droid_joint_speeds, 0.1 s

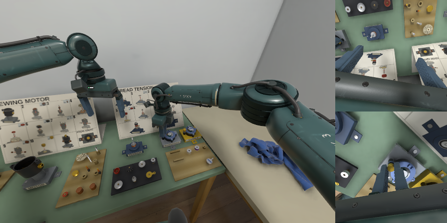R joints 101 -2 -107 63 -72 80 -10, 507 54 62, -1 -1 -100, 95 -30 0, 14. L joints 118 52 -99 101 110 -100 49, 439 251 213, 0 0 -100, 0 100 0, 110. Torso joints 292. Base. Camera 117 6 440, 84 6 -55, 7 -100 0

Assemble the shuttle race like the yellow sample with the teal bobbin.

[0.08, 0.00, -0.12, 0.06, 0.10, -0.11, 2.02, 0.92, 0.00, 0.00, 0.00, 0.00, 0.00, 0.00, 0.00, 0.00, 0.000, 0.000, 0.000, 0.00]
